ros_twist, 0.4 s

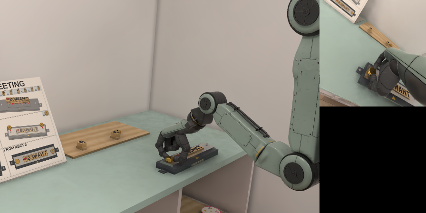R 494 -12 29, 0 0 -100, 100 -1 0, 7, tips 18 39 127, 24 76 130, 8 54 76, -13 52 68. Base. Camera -332 1103 585, 60 -75 -26, -76 -64 8

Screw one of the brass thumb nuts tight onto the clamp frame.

twist: {linear: {x: 0.001, y: -0.002, z: 0.003}, angular: {x: 0.00, y: 0.01, z: 0.00}}
gripper: {position: 0.005}
thumb: {thumb_x: -0.015, thumb_y: -0.033, thumb_z: 0.013}
index: {index_x: -0.007, index_y: 0.038, index_z: 0.019}
middle: {middle_x: 0.000, middle_y: 0.000, middle_z: 0.000}
ring: {ring_x: 0.000, ring_y: 0.000, ring_z: 0.000}
cmd_vel: {linear: {x: 0.000, y: 0.000}, angular: {z: 0.002}}
